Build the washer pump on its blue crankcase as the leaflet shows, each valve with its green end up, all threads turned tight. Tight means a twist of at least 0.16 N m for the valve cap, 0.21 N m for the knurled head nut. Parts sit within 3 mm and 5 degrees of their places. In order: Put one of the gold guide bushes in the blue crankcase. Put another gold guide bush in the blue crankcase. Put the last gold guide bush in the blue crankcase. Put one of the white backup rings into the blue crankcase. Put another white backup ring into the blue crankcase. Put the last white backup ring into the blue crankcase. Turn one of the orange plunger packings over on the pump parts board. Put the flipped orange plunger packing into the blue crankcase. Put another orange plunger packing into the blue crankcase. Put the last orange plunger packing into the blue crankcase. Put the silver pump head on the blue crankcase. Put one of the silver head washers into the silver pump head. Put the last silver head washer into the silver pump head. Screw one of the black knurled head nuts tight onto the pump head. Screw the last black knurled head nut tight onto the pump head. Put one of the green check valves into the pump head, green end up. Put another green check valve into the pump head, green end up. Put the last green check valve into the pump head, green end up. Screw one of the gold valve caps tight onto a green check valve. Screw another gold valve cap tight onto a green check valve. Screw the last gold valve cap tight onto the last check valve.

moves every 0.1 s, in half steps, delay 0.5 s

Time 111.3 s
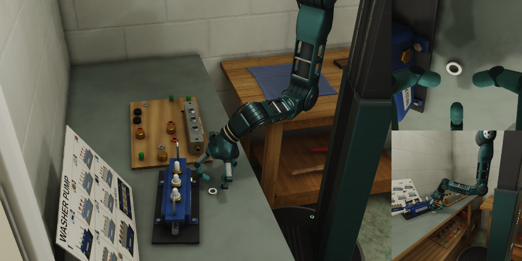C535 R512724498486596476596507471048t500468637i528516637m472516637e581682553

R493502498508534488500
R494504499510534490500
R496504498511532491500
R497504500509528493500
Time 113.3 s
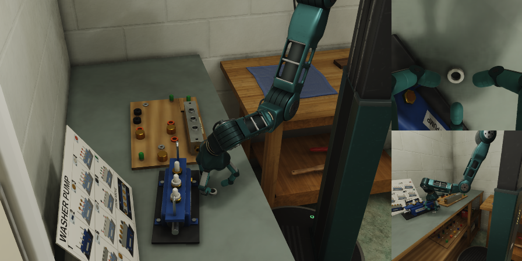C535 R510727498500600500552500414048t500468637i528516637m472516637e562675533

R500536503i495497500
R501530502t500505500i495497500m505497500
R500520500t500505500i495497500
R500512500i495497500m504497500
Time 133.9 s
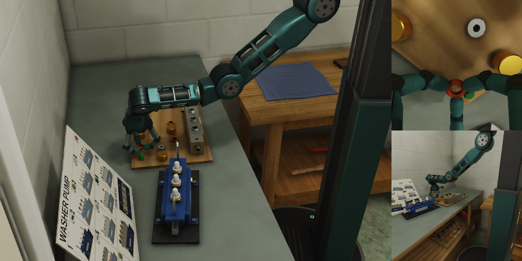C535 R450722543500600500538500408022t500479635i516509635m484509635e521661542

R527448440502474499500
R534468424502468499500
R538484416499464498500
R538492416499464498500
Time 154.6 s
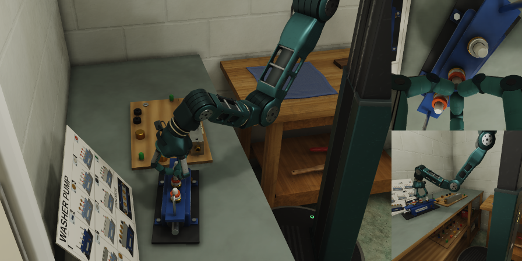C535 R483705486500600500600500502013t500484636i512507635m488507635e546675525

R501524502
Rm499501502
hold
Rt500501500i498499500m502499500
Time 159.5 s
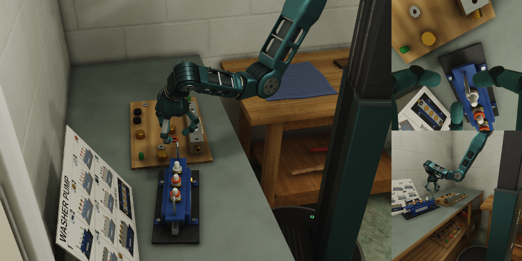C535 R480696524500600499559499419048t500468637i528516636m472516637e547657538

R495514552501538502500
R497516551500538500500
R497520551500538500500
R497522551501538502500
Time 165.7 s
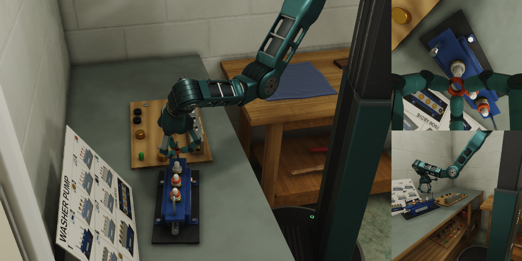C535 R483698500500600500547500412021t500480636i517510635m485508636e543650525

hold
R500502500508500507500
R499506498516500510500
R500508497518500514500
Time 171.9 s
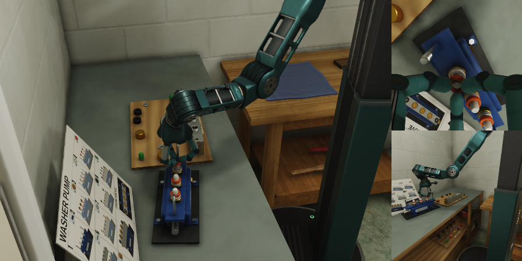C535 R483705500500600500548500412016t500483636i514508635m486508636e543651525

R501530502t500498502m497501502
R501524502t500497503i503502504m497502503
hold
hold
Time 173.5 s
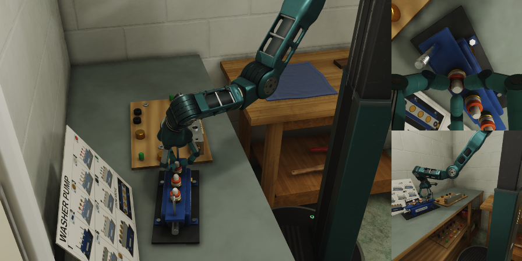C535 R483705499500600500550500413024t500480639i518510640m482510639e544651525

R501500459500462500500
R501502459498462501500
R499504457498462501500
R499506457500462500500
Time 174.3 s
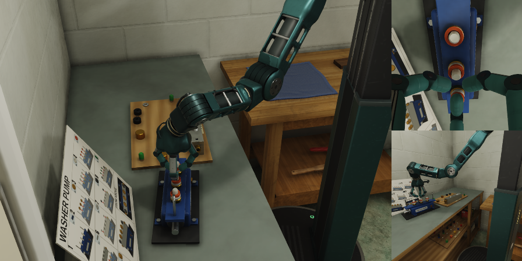C535 R483701482500600500588500452018t500483636i515509637m485509637e545649519

R500510487500488500500
R501508494
hold
hold
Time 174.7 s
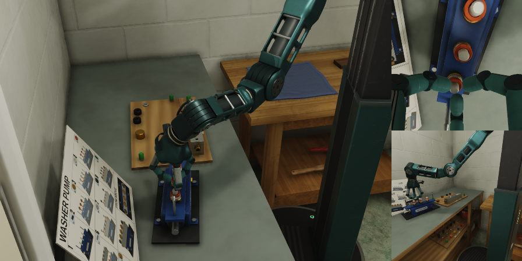C535 R483702474500600500597500476018t500483636i515509637m485509637e546647517

hold
R500506500
R500514500
R500520500500498500500
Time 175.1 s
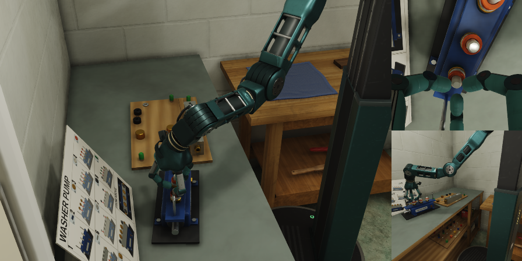C535 R483704471500600500599500483018t500483636i515509637m485509637e546647516

R500524500
R500528500
R500526500
R501526502
Rt500499501i500500501m500500501
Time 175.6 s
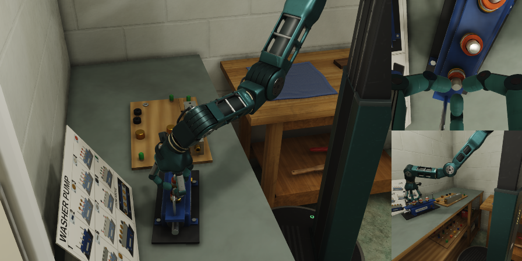C535 R483706471500600500599500483018t500483636i515509637m485509637e546647516

Rt500501500i497498499m503499499
Ri496498499
R501520502
R501504502t500493508i503502507m495503507
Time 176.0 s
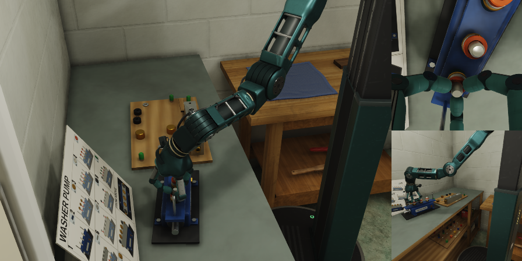C535 R483709471499600500599501484017t500484635i516509635m486508635e545646516

R501486502t500477516i516509514m482511514
R498470501t500466517i525514515m473516515
R501456504499502498500t500469511i526515511m471517512
R502436522499506498500m481511506
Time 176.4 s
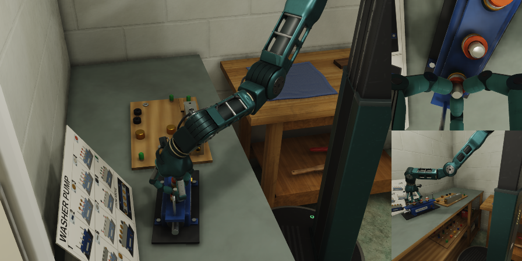C535 R483709471499600500599501484016t500485634i516509634m487507633e545646516

R505430545500508500500t500493501
R507442571500514500500t500498500
R509464592502520499500t500499500
R509484605502522499500
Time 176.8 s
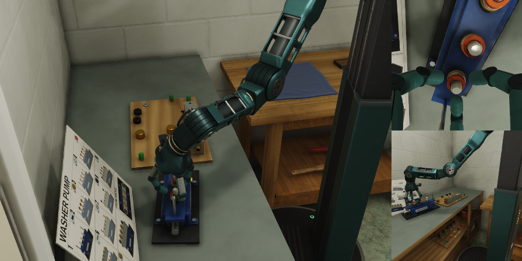C535 R483705471500600500599500484062t500458650i533519649m468519648e546647517

R509494608502524499500
R510500609500524500500
R510500609500524500500
R510502607502524499500
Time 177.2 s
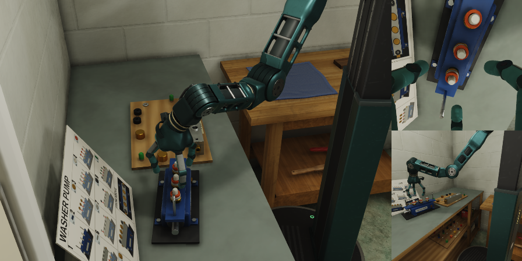C535 R484691485500600499596500473089t500447652i545526652m454527652e548652524

R510502607502524499500
R510502607502522499500
R509502608502522499500
R508502606503524500500
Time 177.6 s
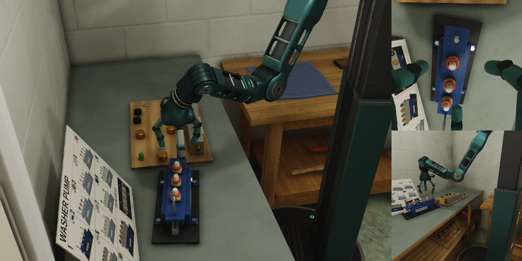C535 R486690506499600499591500459089t500447653i545526652m454527652e552659536

R510502607503524500500
R510504607502522499500
R510508607500522500500
R509518605500522500500
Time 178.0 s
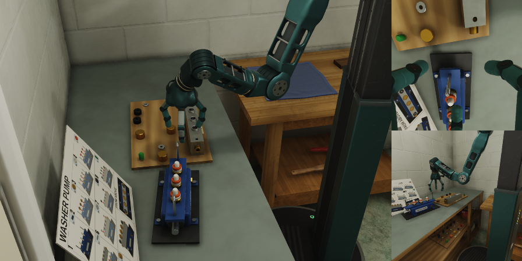C535 R488690530500600499582499443089t500447653i545526652m454527652e557663546

R509530598503522500500
R507552576503518500500
R505570552501512502500
R503572526
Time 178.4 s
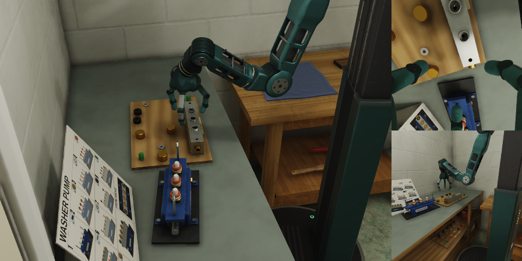C535 R490691553500600499571499430089t500447653i545526652m454527652e560665554

R501564507
R500550500502500499500
R499532498
R499514498
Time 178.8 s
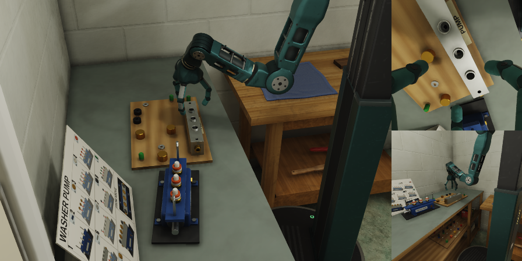C535 R492700572500600499560499420089t500447653i545526652m454527652e565666558

R502504499
hold
hold
R500510500t500503500i497498501m503499500
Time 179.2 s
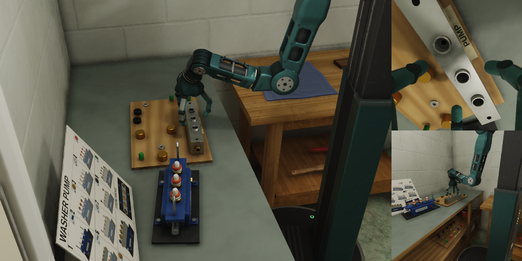C535 R492713574500600500559500419089t500447653i545526652m454527652e567667558

R502522499t500505500i495497501m504497500
R502530499t500505500
R500530500t500505500i496497500m504497500
R500522500t500505500i496497498m504498500
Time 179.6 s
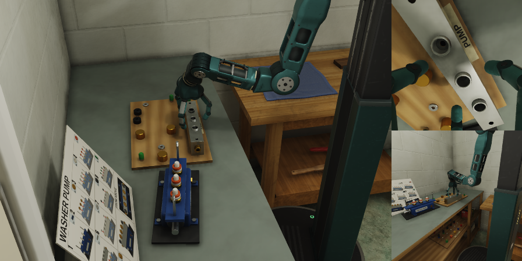C535 R492714574500600500559500419089t500447653i545526652m454527652e568667558

R500516500t500505498i495497496m504498499
R500510500t500505496i496498495m504498497
R500506500t500505494i496498493m504497495
Rt500505493i496498493m505497493
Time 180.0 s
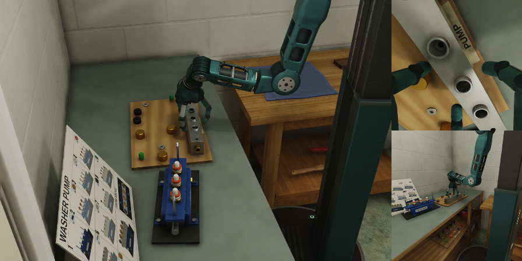C535 R492719574500600500559500419080t500451653i541524653m458524652e568667558

Rt500504494i496498493m504497493
Rt500504495i500500501m504498493
Rt500499501m505497493
Rt500499503m505497493
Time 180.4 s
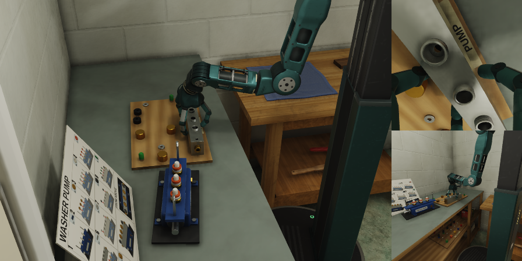C535 R492722574500600500559500419067t500458650i535520648m463522650e569667558

Rm505497495
Rm506497497
Rm506497498
hold
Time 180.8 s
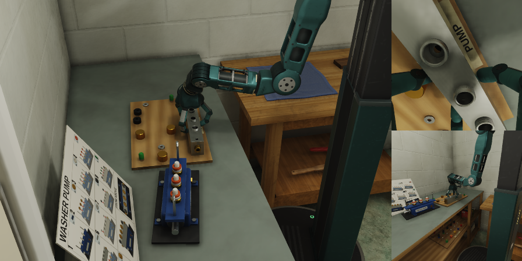C535 R492722574500600500559500419060t500462643i534520644m467519642e569667558

hold
hold
hold
hold
Rt500507496i492495498m506497498
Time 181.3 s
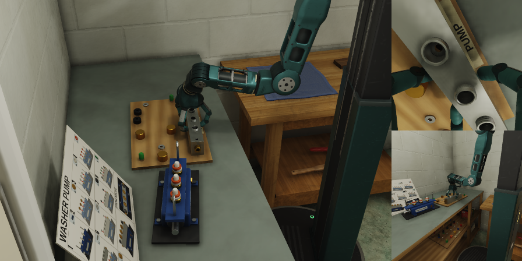C535 R492722574500600500559500419059t500461646i535520646m471517638e568667558

Rt500518491i478487491m517490491
Rt500526485i467481481m526485482
Rt500524486i464479477m528484479
Rt500518489m525485481
R503496500t500513493m521488485
R503486500
R500472500t500510494m518490487
R500448500t500510494
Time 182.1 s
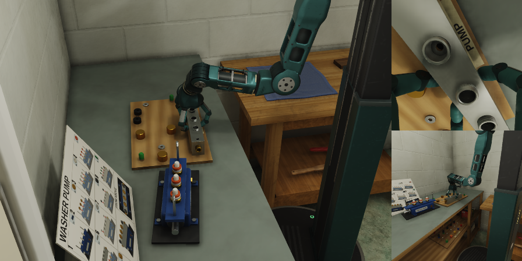C535 R492722574500600500559500419045t500476639i537521645m478513635e568667558

R497424500t500508495i458476475
R500398500
R500392497500500500500
R498398484
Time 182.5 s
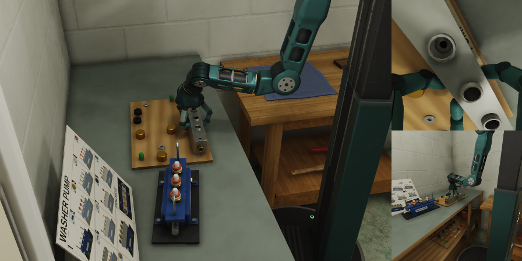C535 R493721574501600500559499419041t500480638i539523647m483510634e569667558

R494412467
R491428443500502497500
R490444426502504499500
R489460415t500507496
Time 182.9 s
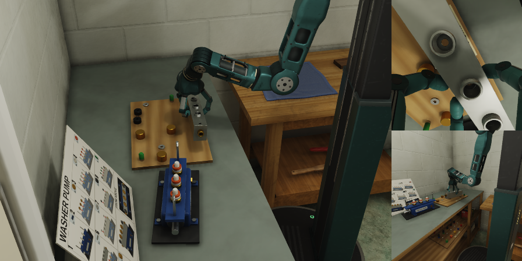C535 R492703574499600500559500419040t500481638i540523647m483510633e566667558

R489468412499504498500
R489476412
R489480412499502498500
R490480413498504501500
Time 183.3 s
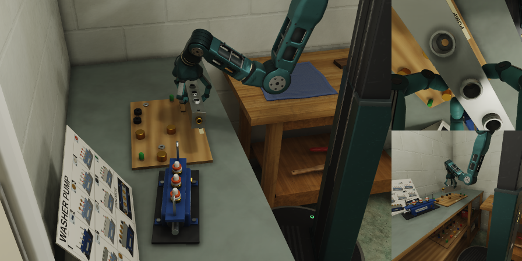C535 R490689561499600500558501418040t500481638i540523647m483510633e559665555

R490480413498504504500
R492480412496502508500
R493480414494502512500
R493478417493504513500
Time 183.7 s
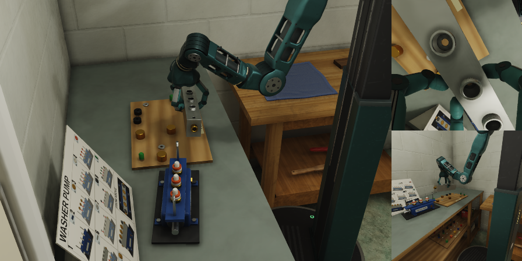C535 R488686544499600500556500417040t500481638i540523647m483510633e553662547

R491478415492504512500
R491480415491502507500
R491480415492502506500
R490482413492504503500
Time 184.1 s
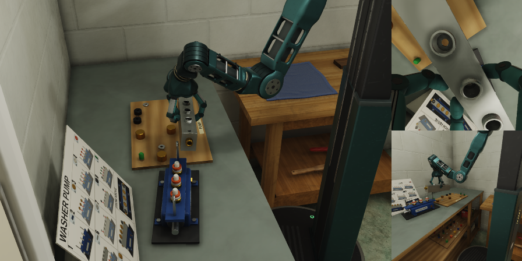C535 R485684524492600498554502416040t500481638i540523647m483510633e550659539

R491484418496504498500
R491488431500502490500
R493492447505502483500
R496496462508500481500
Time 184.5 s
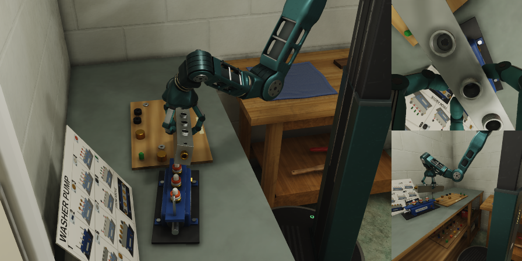C535 R482682505484598493552502414040t500481638i540523647m483510633e548655530

R497498477509500483500
R500498487507500487500
R502496493505500491500
R503492498
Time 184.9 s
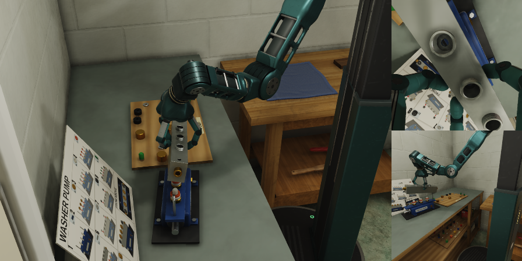C535 R480682489489599494550500413040t500481638i540523647m483510634e542647520

R503490500
hold
hold
R502488503499500496500
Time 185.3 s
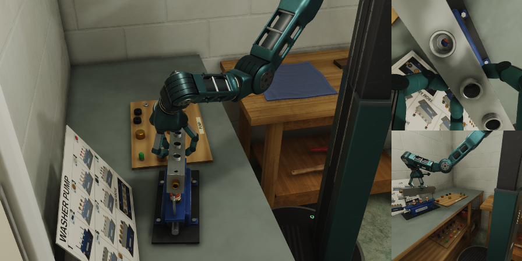C535 R480685486499600500550501413040t500481638i540523647m483510634e537640514

hold
R498486501502500496500
R493480501505502493500
R492478499507502492500
R494488499507502492500
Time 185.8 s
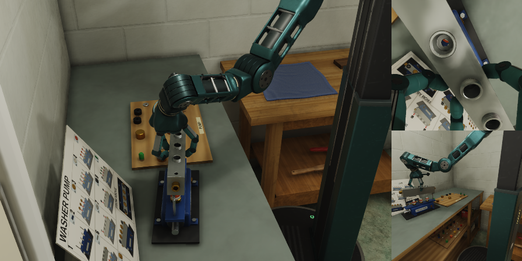C535 R480685486499600500550501413040t500481638i540523647m483510634e537639514

R498494501505500493500
hold
hold
hold
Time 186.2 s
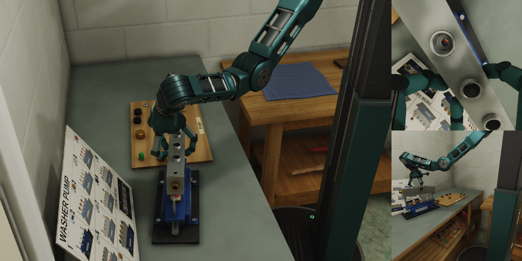C535 R479684486503600503549501413040t500481638i540523648m484510634e534635512

hold
hold
R505486503
hold
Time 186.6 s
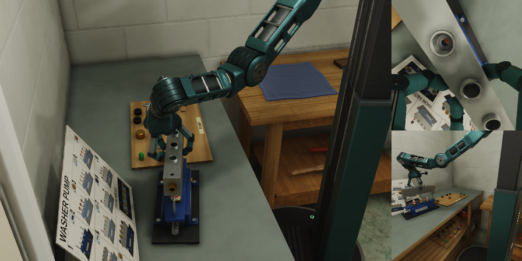C535 R478684485506600506549502413040t500481638i540523648m484510634e533632511

hold
hold
R503492500502500499500
R500496500504500499500
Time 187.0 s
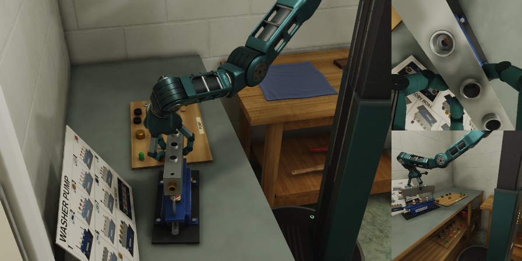C535 R478684486506600506549502413040t500481638i540523648m484510634e533633511

R500500500
R503500500
R503498500
R503498500
R501500502
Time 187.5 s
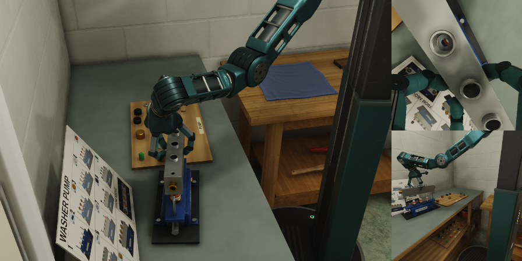C535 R478684486506600507549503413040t500481638i540523648m484510634e533632511

R504500502
R504496502
hold
hold
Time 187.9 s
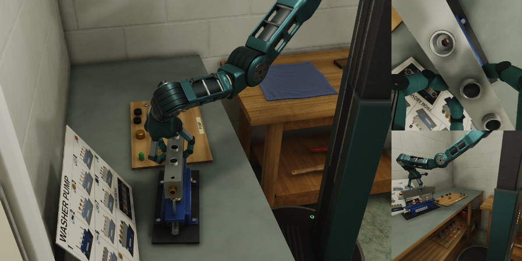C535 R478687486505600508549504413040t500481638i540523648m484510634e533632510

hold
R501498502
R501510502
R502522503
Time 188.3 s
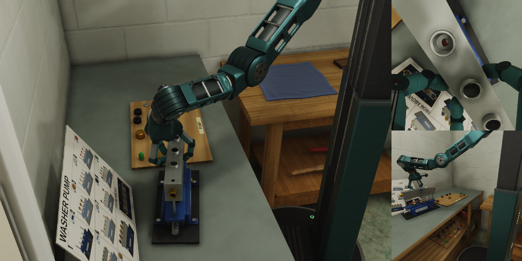C535 R478689486505600508549504413040t500481638i540523648m484510634e533632510

R501530502
R503534500
R503532500
R503528500
